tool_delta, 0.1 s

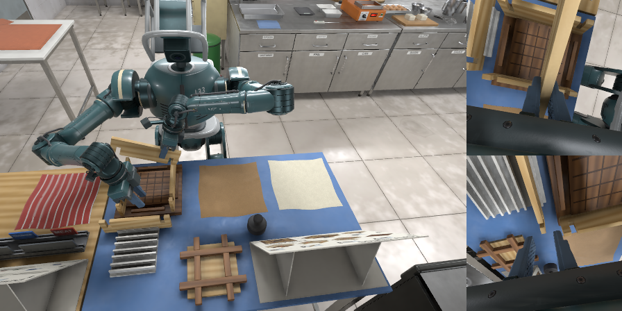R -262 687 455, 31 95 4, -12 0 99, 29. L -222 659 630, -38 93 -5, -13 0 99, 12. Base. Camera 862, 3 72 69, 100 -4 0

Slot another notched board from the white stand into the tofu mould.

R512493537501527500500 L507525511500473500488 B500500500
